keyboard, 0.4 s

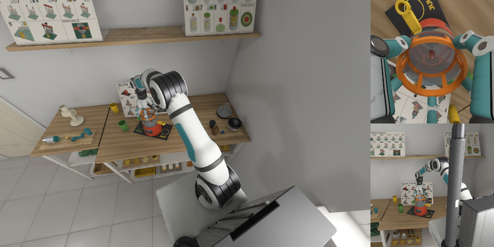R -271 680 635, 0 100 -1, -99 0 16, 106, tips 0 -62 146, 58 -20 146, 36 49 146, -36 49 146, -58 -20 146. Base. Camera 1647, 0 78 62, 100 0 0

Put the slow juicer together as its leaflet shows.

> a1 f9 x15
